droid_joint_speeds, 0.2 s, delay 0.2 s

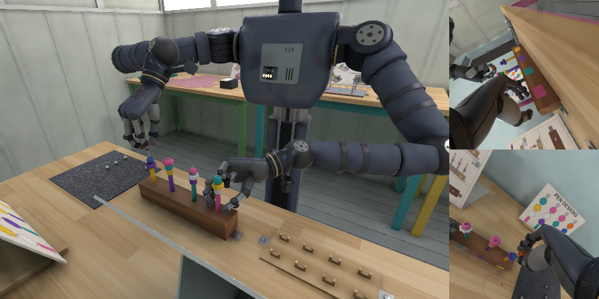R joints 80 56 -76 126 -127 87 -106, 504 -210 161, 0 0 -100, 99 -13 0, 9, tips 14 33 125, 24 55 126, 6 60 125, -10 42 57, -22 41 52. L joints 38 38 -73 116 -15 -29 -16, 529 -2 66, 96 -12 -26, 13 99 0, 28, tips 15 -25 124, 24 -69 126, 6 -68 125, -10 -40 66, -21 -39 60. Torso joints 711. Base. Camera 885 204 407, -79 -41 -46, -45 89 -3

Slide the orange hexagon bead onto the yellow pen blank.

[-0.04, 0.01, -0.02, 0.02, -0.05, -0.02, 0.02, 1.00, 0.000, 0.000, 0.000, 0.000, 0.000, 0.000, 0.000, 0.000, 0.000, 0.000, 0.000, 0.000, 0.000, 0.000, 0.000, 0.00, 0.00, 0.00, 0.00, 0.00, 0.00, 0.00, 0.71, 0.000, 0.000, 0.000, 0.000, 0.000, 0.000, 0.000, 0.000, 0.000, 0.000, 0.000, 0.000, 0.000, 0.000, 0.000, 0.000, 0.000, 0.000, 0.00]
